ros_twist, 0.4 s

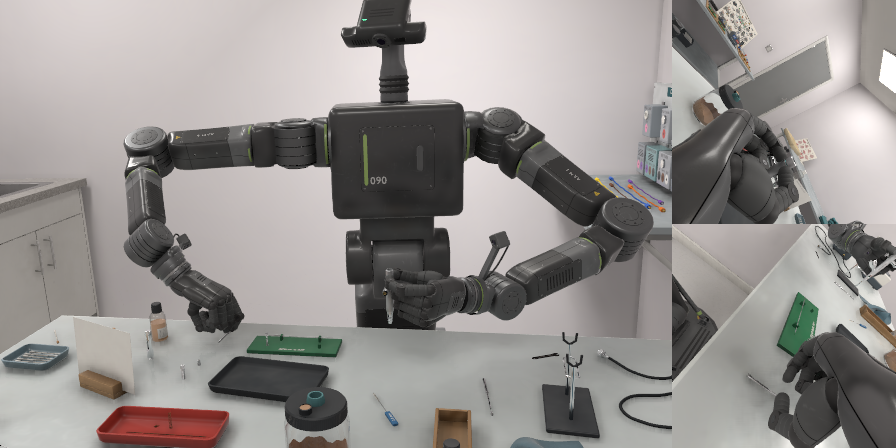R 285 -364 16, 1 6 -100, 17 98 7, 5, tips 18 33 106, 18 62 108, 6 43 74, -10 40 66, -21 39 60. L 438 -47 177, -17 -96 24, -99 17 0, 0, tips 18 -35 106, 19 -55 108, 7 -45 62, -11 -43 55, -23 -42 51. Base. Camera 1378 -72 502, -97 -5 -24, -4 100 -4

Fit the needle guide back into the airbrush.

right_twist: {linear: {x: -0.001, y: 0.002, z: -0.005}, angular: {x: -0.02, y: 0.01, z: -0.02}}
right_gripper: {position: 0.005}
right_thumb: {thumb_x: 0.000, thumb_y: 0.000, thumb_z: 0.000}
right_index: {index_x: 0.000, index_y: 0.000, index_z: 0.000}
right_middle: {middle_x: 0.000, middle_y: 0.000, middle_z: 0.000}
right_ring: {ring_x: 0.000, ring_y: 0.000, ring_z: 0.000}
right_little: {little_x: 0.000, little_y: 0.000, little_z: 0.000}
left_twist: {linear: {x: -0.001, y: 0.000, z: 0.001}, angular: {x: 0.00, y: 0.00, z: 0.00}}
left_gripper: {position: 0.000}
left_thumb: {thumb_x: -0.006, thumb_y: 0.000, thumb_z: 0.000}
left_index: {index_x: 0.000, index_y: 0.000, index_z: 0.000}
left_middle: {middle_x: 0.000, middle_y: 0.000, middle_z: 0.000}
left_ring: {ring_x: 0.000, ring_y: 0.000, ring_z: 0.000}
left_little: {little_x: 0.000, little_y: 0.000, little_z: 0.000}
cmd_vel: {linear: {x: 0.000, y: 0.000}, angular: {z: 0.000}}
